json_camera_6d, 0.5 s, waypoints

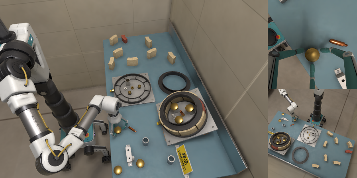R -106 261 1149, 4 62 78, 64 59 -50, 58, tips 0 -35 199, 31 18 200, -31 18 199. Base. Camera 1086, -4 -62 -78
{"arm": {"position": [-0.106, 0.261, 1.149], "rotation": [0.767, -0.521, 0.374, 0.640, 0.585, -0.498], "gripper": 0.058, "thumb": [0.000, -0.035, 0.199], "index": [0.031, 0.018, 0.200], "middle": [-0.031, 0.018, 0.199]}, "base": [0.000, 0.000, 0.000]}

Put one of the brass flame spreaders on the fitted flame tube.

{"arm": {"position": [-0.105, 0.269, 1.157], "rotation": [0.767, -0.521, 0.374, 0.640, 0.585, -0.498], "gripper": 0.030, "thumb": [0.000, -0.026, 0.199], "index": [0.024, 0.014, 0.200], "middle": [-0.025, 0.014, 0.200]}, "base": [0.000, 0.000, 0.000]}
